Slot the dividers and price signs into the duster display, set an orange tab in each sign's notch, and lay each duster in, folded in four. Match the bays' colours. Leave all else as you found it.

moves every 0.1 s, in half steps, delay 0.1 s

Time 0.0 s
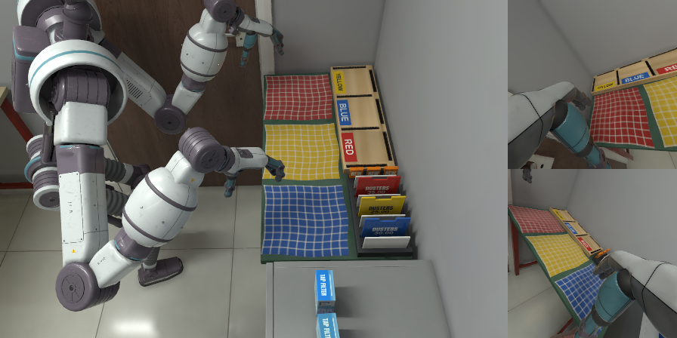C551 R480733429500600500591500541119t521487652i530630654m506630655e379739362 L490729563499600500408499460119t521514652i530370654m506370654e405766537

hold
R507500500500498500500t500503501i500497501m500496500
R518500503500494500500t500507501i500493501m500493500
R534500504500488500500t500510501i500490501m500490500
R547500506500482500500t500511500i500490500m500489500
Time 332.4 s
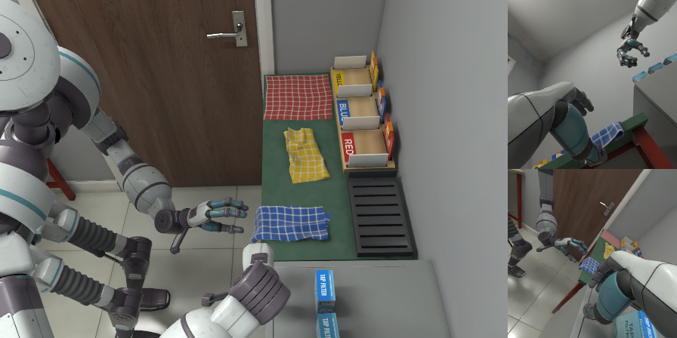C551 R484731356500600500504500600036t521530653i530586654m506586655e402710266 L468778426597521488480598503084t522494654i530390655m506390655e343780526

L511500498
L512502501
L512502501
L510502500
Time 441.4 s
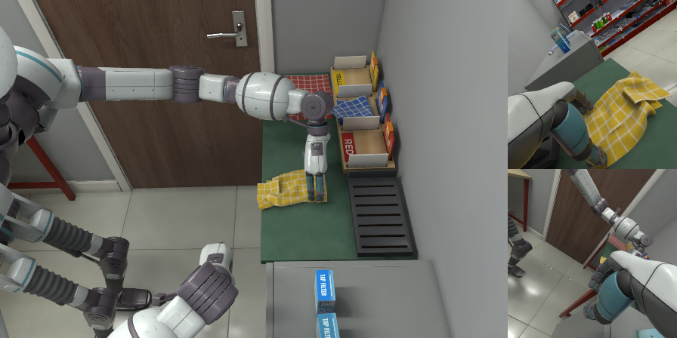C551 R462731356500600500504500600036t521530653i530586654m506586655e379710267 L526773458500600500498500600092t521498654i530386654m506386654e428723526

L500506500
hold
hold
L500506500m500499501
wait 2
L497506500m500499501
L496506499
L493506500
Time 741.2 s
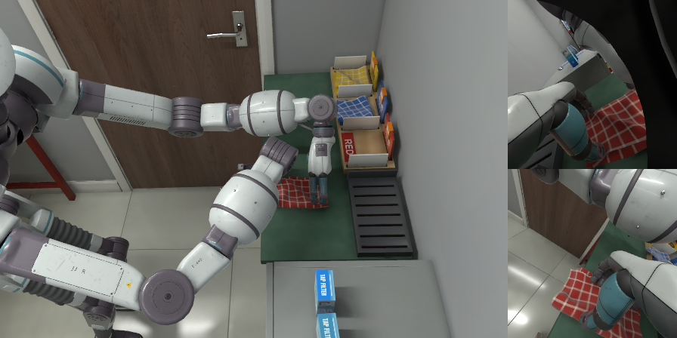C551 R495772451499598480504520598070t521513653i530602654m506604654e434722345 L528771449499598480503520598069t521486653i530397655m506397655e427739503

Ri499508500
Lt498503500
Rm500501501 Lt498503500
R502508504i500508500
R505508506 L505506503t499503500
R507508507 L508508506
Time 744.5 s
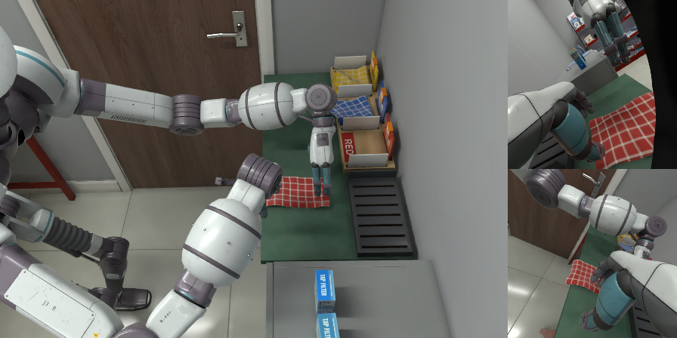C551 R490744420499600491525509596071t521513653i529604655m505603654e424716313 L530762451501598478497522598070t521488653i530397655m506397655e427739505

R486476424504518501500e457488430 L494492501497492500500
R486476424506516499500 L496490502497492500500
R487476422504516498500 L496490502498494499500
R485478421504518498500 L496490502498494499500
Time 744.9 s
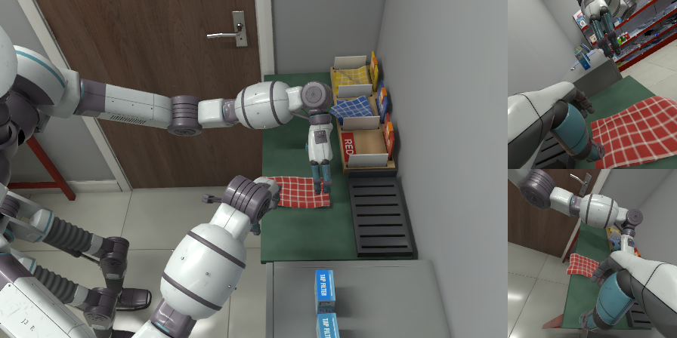C551 R486739404499600495537505593071t521513653i529604655m505603654e415714298 L529760451502597476491524597070t521488653i530397655m506397655e425741507

R487476422506518499500 L496490502498492499500
R487478429504516501500 L496492502499492502500
R488480437503514500500 L497492500499494502500
R490486451503512500500 L499494502498496499500
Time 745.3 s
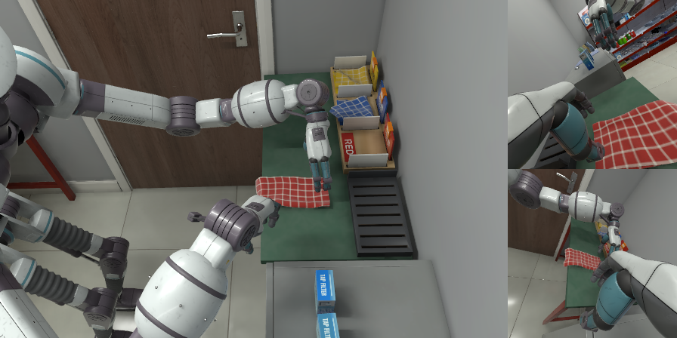C551 R484734388500600498549502587071t521513653i529604655m505603654e403712285 L528758451503597476486524596070t521488653i530397655m506397655e423743508

R493490465503508500500 L499496502
R497494480e486488485 L500498500500498500500
hold
hold
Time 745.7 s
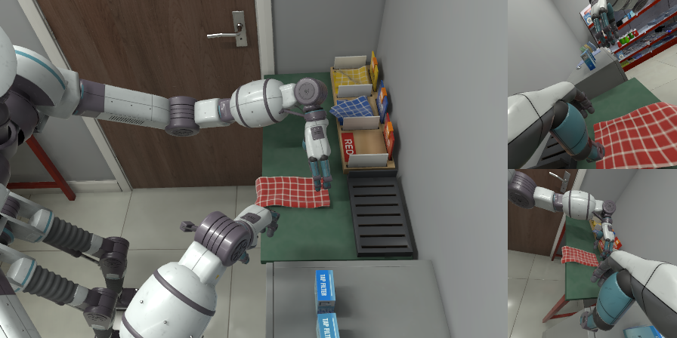C551 R482732381500600500553500585071t521513653i529604655m505603654e397710279 L528757451504597475484525596070t521488653i530397655m506397655e422743509

hold
L493498500498496499500t500501500i500499500m500498500
L484494501497492498500t500505500i500495500m500495500
L478492504494486498500t500508500i500492500m500491500
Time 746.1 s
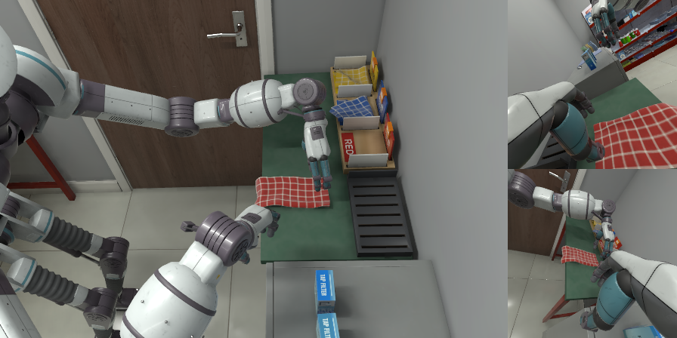C551 R483732381500600500553500585071t521513653i529604655m505603654e397709279 L527757451505597475482526595071t521488653i530396655m506396655e421744509

L472488505492482497500t501508500i500492500m500492500
L466488503491478496500
L460486504489474495500
L459486503489474495500
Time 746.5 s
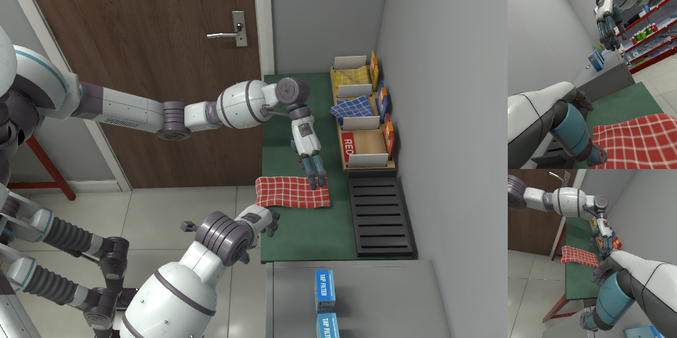C551 R482732381500600500553500585071t521513653i529604655m505603654e397709279 L521754452512595471469531590088t521496654i530387655m506387655e412752513

L459486503487474494500
L459486503487474494500
L458486504489474495500
L459484503489474495500
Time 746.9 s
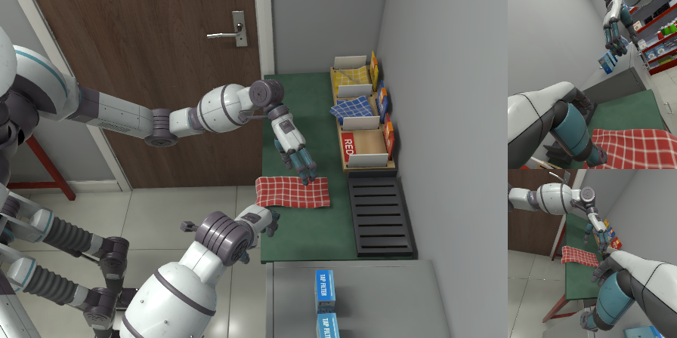C551 R482732381500600500553500585071t521513653i529604655m505603654e397709279 L513751452522592467454540579089t522497654i530387655m506387655e398763516

L459486503489474495500
L457490502490474493500
L459492503490474490500
L457498502488476489500
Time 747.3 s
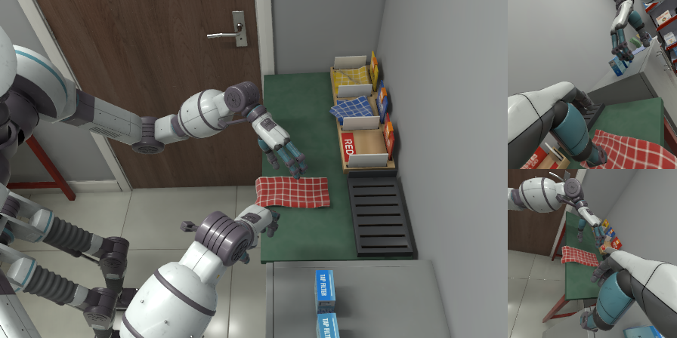C551 R482732381500600500553500585071t521513653i529604655m505603654e397709279 L504748453533588465441548565089t522497654i530387655m506387655e384771517

L457502502489478487500
L457508502490478486500
L454512502490478483500
L454516502491480481500e400542451
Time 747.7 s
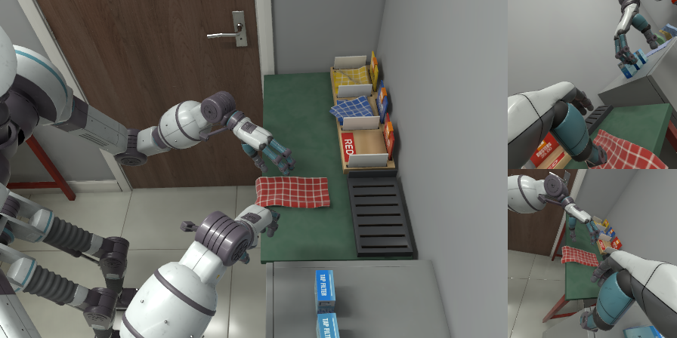C551 R482732381500600500553500585071t521513653i529604655m505603654e397709279 L496748453547581465437559551089t522497654i530387655m506387655e367780511

L456516500491480481500
L456516500491480481500
L457516502491478481500e398520457
L457516502491478481500
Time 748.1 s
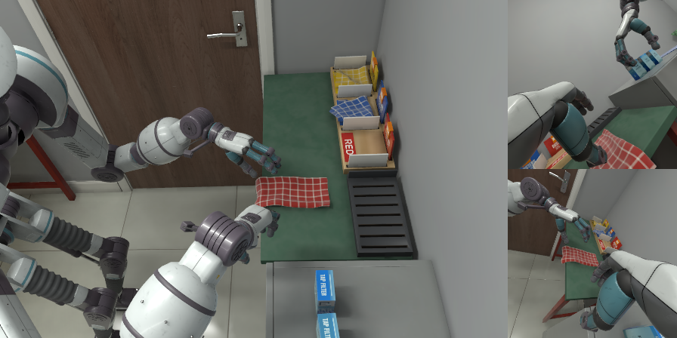C551 R482732381500600500553500585071t521513653i529604655m505603654e397710279 L487751454563571468439570537089t522497654i530387655m506387655e345788501

L456516500491480481500
L456516500491480481500
L457516499491478481500
L460520498491478481500
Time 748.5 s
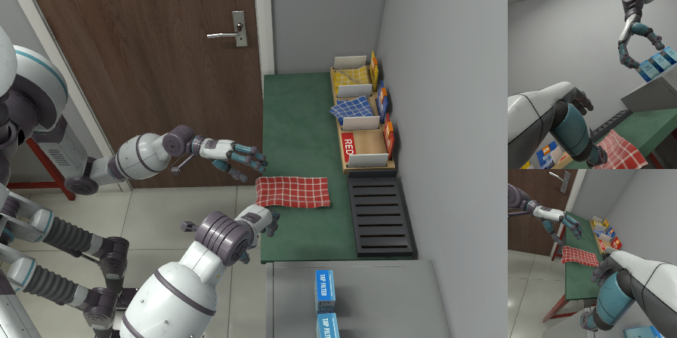C551 R482732381500600500553500585071t521513653i529604655m505603654e397709279 L478754455576560475445580522089t522497654i530387655m506387655e324791490

L462524498492480480500
L467534498493482478500
L471546499492484477500
L477560498493486475500
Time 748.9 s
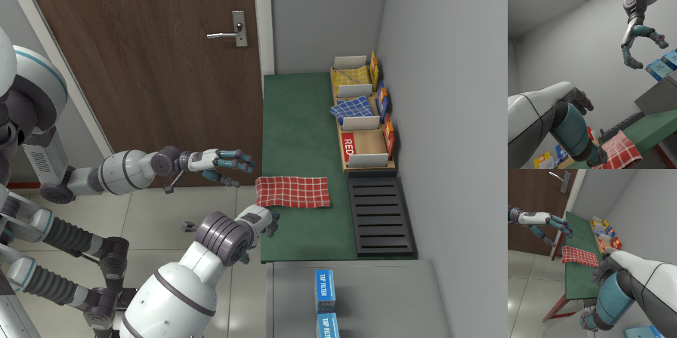C551 R482732381500600500553500585071t521513653i529604655m505603654e397709279 L470759455587546484455589510089t522497654i530387655m506387655e305789480

L484568498496488475500
L488570499496490478500
L490564497497492480500
L494550498497494483500
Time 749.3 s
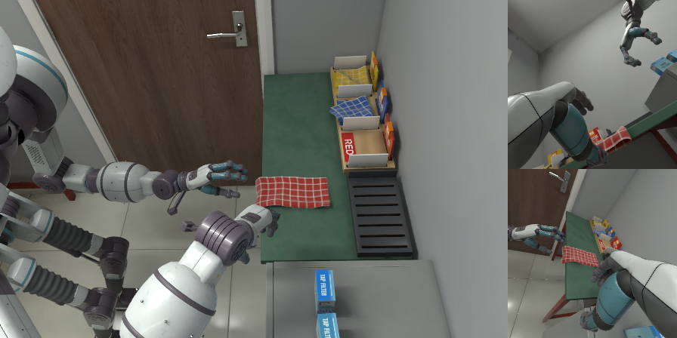C551 R482732381500600500553500585071t521513653i529604655m505603654e397709279 L467772455595530490471596503089t522497654i530387655m506387655e298786491

L497534498498496489500
L500518500
L500506500501500498500
hold
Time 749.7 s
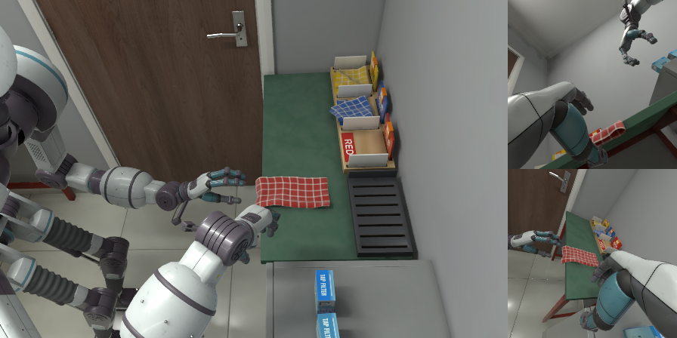C551 R482732381500600500553500585071t521513653i529604655m505603654e397709279 L466778455597522493478597501089t522497654i530387655m506387655e299786495

hold
Lt500499500m500502500
L503502500t500496500i500503500m500505500
L507504500t500492500i500507500m500508500
L509506501t500490500i500510500m500510500
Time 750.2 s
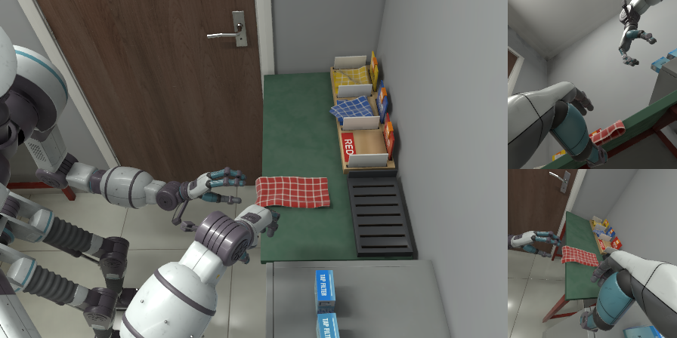C551 R482732381500600500553500585071t521513653i529604655m505603654e397709279 L466778455597522493478597502087t522496653i530388655m506389655e300786495

L509506501t499491500i500510500m500505500
L509506501t499497500i500503500m500505500
L509506501t500497500i500503500
L509506501t500497500i500503500
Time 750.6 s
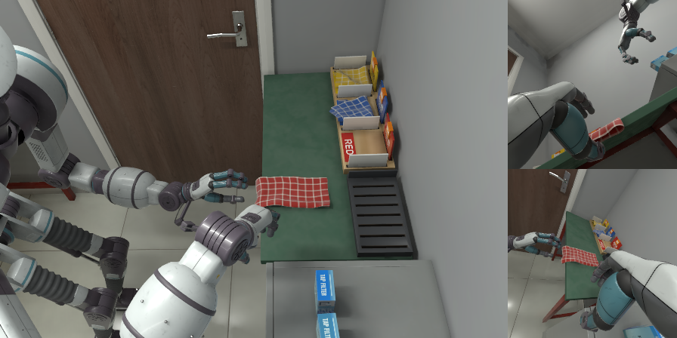C551 R482732381500600500553500585071t521513653i529604655m505603654e397709279 L468780455597522493478597502067t521486654i530399655m506398655e302786495

L510506503t500501500i500500499e511502505
L510506503t500500499i500500499m500499500e511502505
L509506501m500500499e509502501
L510504500t500499500e508502499
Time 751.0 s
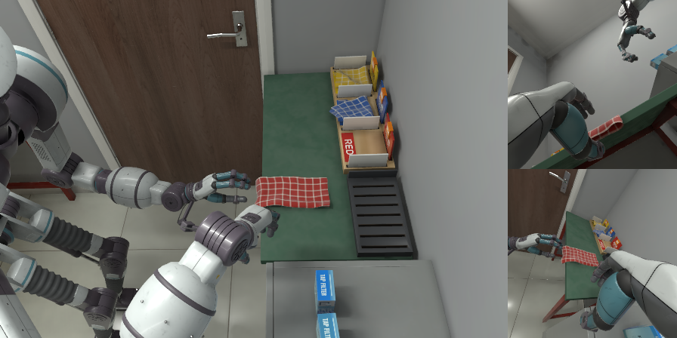C551 R482732381500600500553500585071t521513653i529604655m505603654e397709279 L470781456597522493478598502065t521485653i530399654m506400655e304787496

L512504501e510502500
L512504501e510502500
L510504500e510502500
L511502498m500500501e508502499
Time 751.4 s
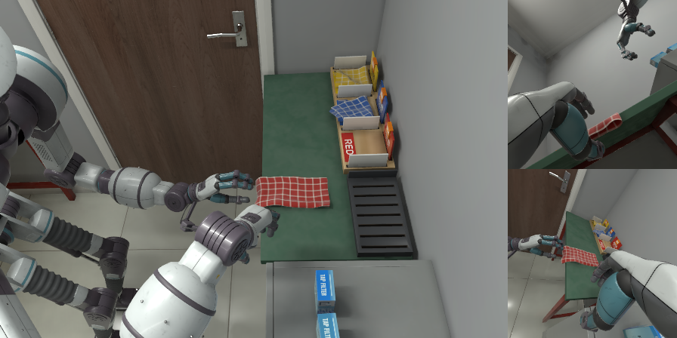C551 R482732381500600500553500585071t521513653i529604655m505603654e397709279 L472782456597522493478597502064t521484653i530400654m506400654e306787496

L513500499e510502497
L512500501e510504497
L510500500e508504499
L511500498e510502500
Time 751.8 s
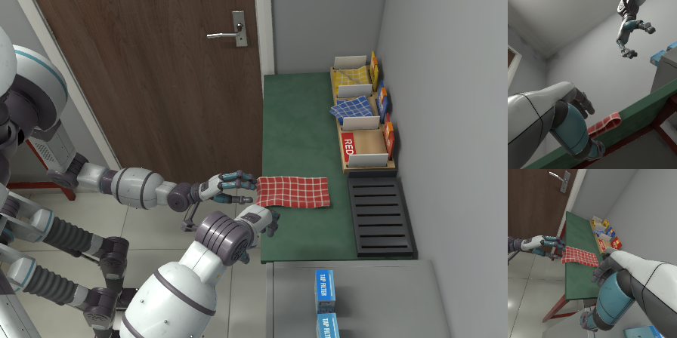C551 R482732381500600500553500585071t521513653i529604655m505603654e397709279 L475782456597522493478597502064t521484653i530400654m506400655e309788496

L513498499e511502498
L512500501e510502497
L510502500e508502499
L510500500e510502500
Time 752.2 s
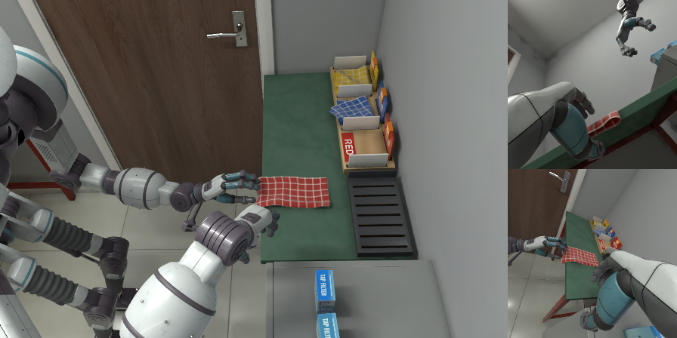C551 R482732381500600499553500585071t521513653i529604655m505603654e397710279 L477782456597522493478597502064t521484653i530400654m506400655e311788495

L513500499e511502498
L513498499e511502498
L512498501e510502497
L510502500e508502499
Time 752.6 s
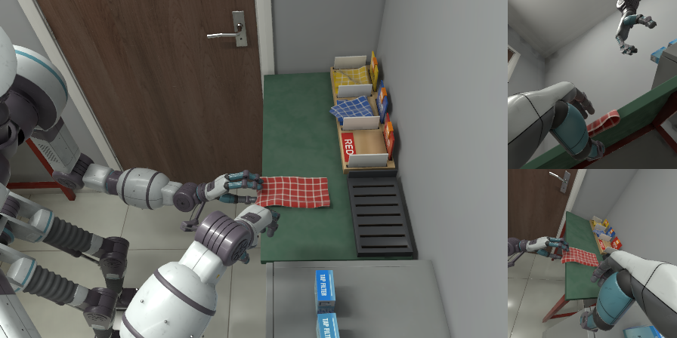C551 R482732381500600500553500585071t521513653i529604655m505603654e397709279 L480782456597522493478598502064t521484653i530400654m506400655e314789495

L511500498e508502499
L511500498e510502497
L512498501e510502497
L512498501e510502500
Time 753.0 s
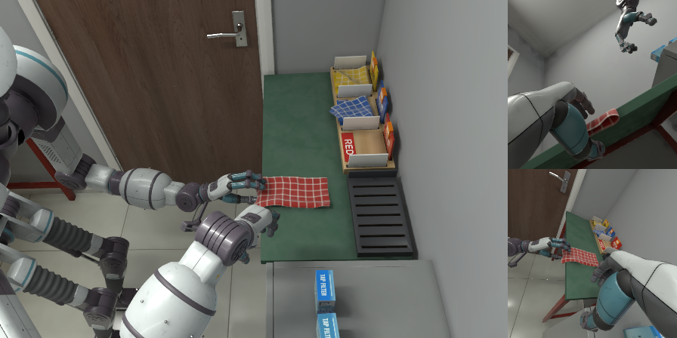C551 R482732381500600500553500585071t521513653i529604655m505603654e397709279 L482782455597522493478597502064t521484653i530400654m506400655e316789495

L510496500e508502499
L510496500e510502497
L510496500e508500496
L510494500e507500497
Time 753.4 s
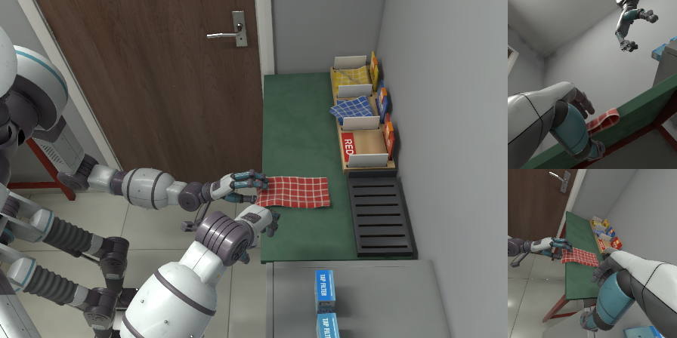C551 R482732381500600500553500585071t521513653i529604655m505603654e397710279 L485781456597522493478598502064t521484653i530400654m506400655e318790494

L508492499e507502497
L507492500e504502498
L506492499e504500498
L504492501e502500497
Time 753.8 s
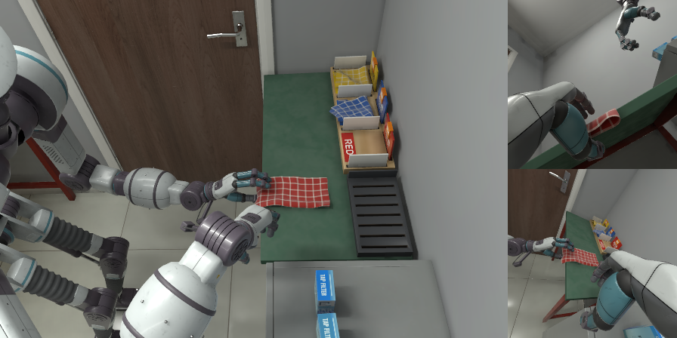C551 R482732381500600500553500585071t521513653i529604655m505603654e397710279 L487780455597522493478597502064t521484653i530400654m506400655e319790494

Le501500498
hold
hold
L498500499
hold
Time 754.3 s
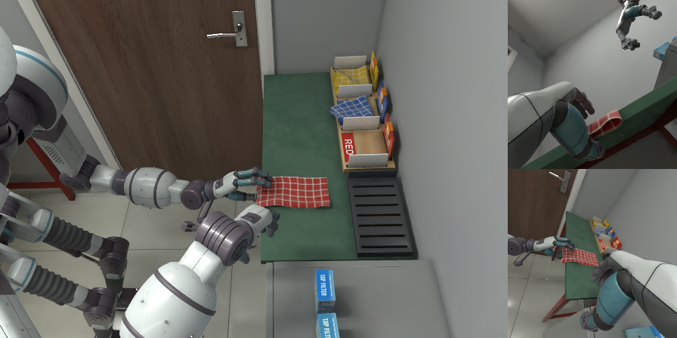C551 R482732381500600500553500585071t521513653i529604655m505603654e397709279 L487779456597522493478597502064t521484653i530400654m506400655e320790493

L496498499
L493498500502500501500
L490496500
L490496500
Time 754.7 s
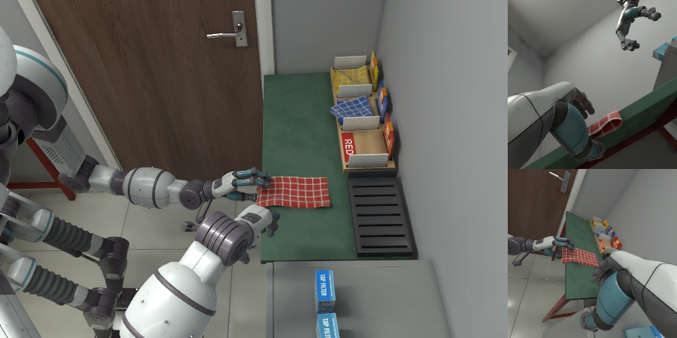C551 R482732381500600500553500585071t521513653i529604655m505603654e397709279 L486779455597523493477597502064t521484653i530400654m506400655e319790493

L488496499
L488496499
L490494500
L493492500
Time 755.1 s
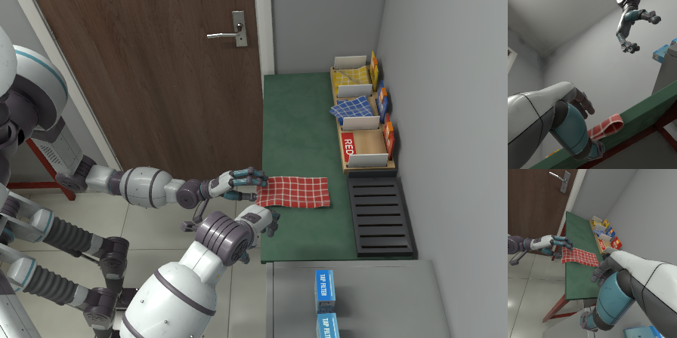C551 R482732381500600500553500585071t521513653i529604655m505603654e397709279 L484778455597523493477597502064t521484653i530400654m506400655e316789493

L494490501
L494490501
L494490501
L496488499
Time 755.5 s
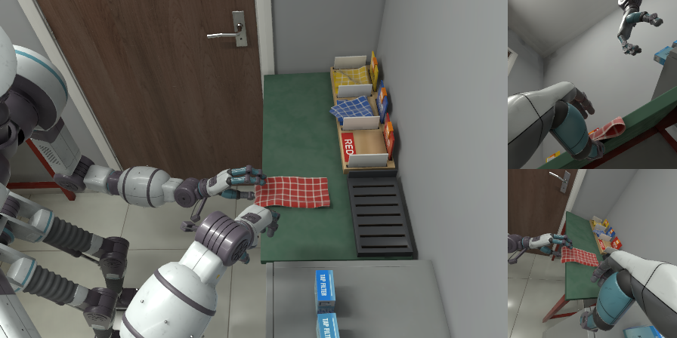C551 R482732381500600500553500585071t521513653i529604655m505603654e397709279 L482776455597523493477597502064t521484653i530400654m506400655e315789493

L497488500
L497490500
L497490500
L497490500
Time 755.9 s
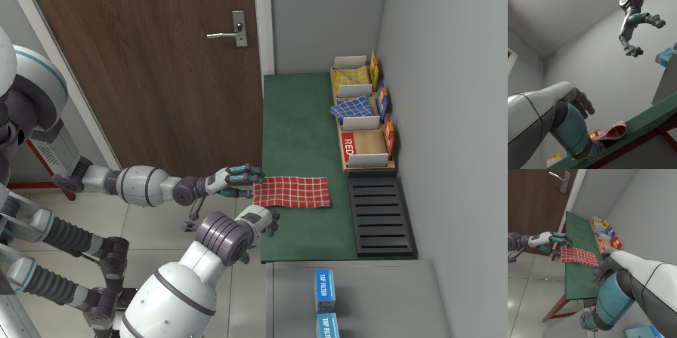C551 R482732381500600500553500585071t521513653i529604655m505603654e397709279 L482773455597523493477597502064t521484653i530400654m506400655e314789492

L497492500
hold
L500498500
hold
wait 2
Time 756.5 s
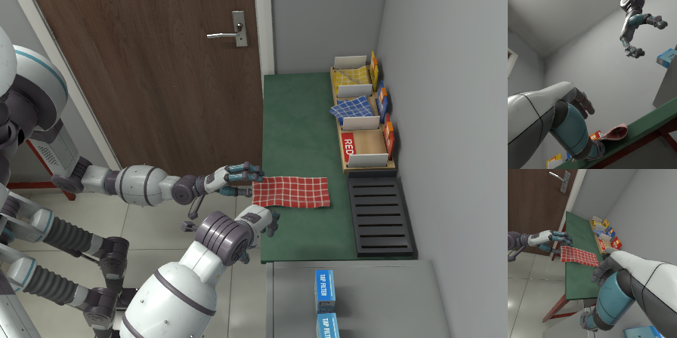C551 R482732381500600500553500585071t521513653i529604655m505603654e397709279 L481772455597523493477597502064t521484653i530400654m506400655e313789491

L500502500t500497500i500504501m500504500
L500504500t500495500i500505501m500506500
L497506500
L497506500t500496500i500505500m500506500
L498506499t500496500i500506500m500506500
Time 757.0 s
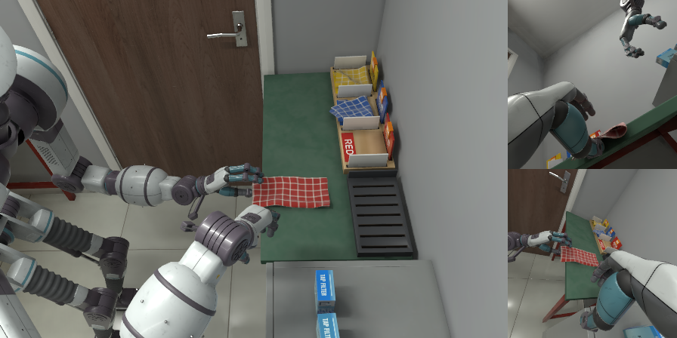C551 R482732381500600500553500585071t521513653i529604655m505603654e397709279 L481773456597523493477597502055t522480653i530404655m506405655e313789492

L500506500t500496500i500506500m500506500
L500506500t500496500i500506500m500506500
L499506502t500496500i500506500m500506500
L497506500t500496500i500507500m500506500
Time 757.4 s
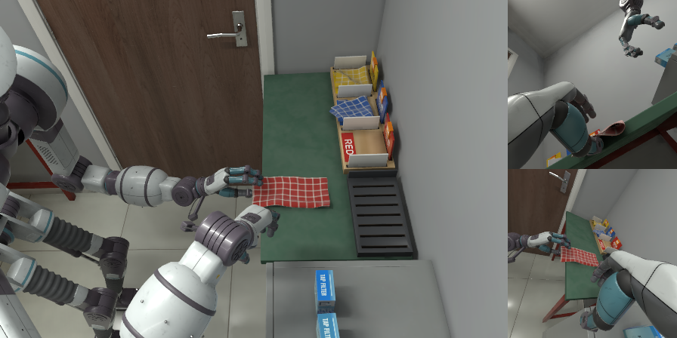C551 R482732381500600500553500585071t521513653i529604655m505603654e397709279 L481774455597523493477597502043t522476653i530412655m506413655e313789492

L497506500t500495500i500507500m500506500
L498506499t500495500i500507500m500506500
L500506500t500495500i500507500m500506500
L500506500t500495500i500507500m500506500
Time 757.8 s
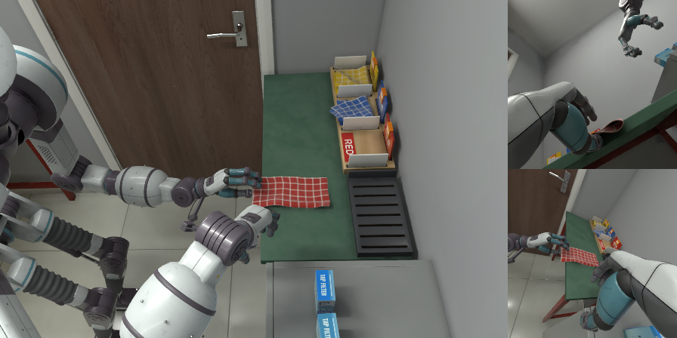C551 R482732381500600500553500585071t521513653i529604655m505603654e397709279 L480775456597523493477597502029t522470654i530421655m506421655e313789493

L498506499t499494500i500507500m500506500
L498508499t499494500i500507500m500506500
Lt500494500i500507500m500506500
L499506502t500494499i500507499m500506499
